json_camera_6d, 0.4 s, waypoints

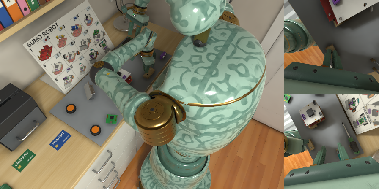R -47 -309 1103, -25 74 63, -68 -59 43, 38. L 20 -129 1110, 0 58 81, -30 -78 55, 8. Base. Camera 897, 1 -58 -82
{"right": {"position": [-0.047, -0.309, 1.103], "rotation": [-0.685, 0.322, -0.653, -0.685, -0.591, 0.426], "gripper": 0.038}, "left": {"position": [0.020, -0.129, 1.110], "rotation": [-0.953, 0.243, -0.179, -0.302, -0.777, 0.553], "gripper": 0.008}, "base": [0.000, 0.000, 0.000]}

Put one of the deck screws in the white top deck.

{"right": {"position": [-0.047, -0.309, 1.103], "rotation": [-0.685, 0.323, -0.653, -0.685, -0.591, 0.426], "gripper": 0.038}, "left": {"position": [-0.061, -0.133, 1.049], "rotation": [-0.728, 0.556, -0.400, -0.685, -0.590, 0.428], "gripper": 0.000}, "base": [0.000, 0.000, 0.000]}
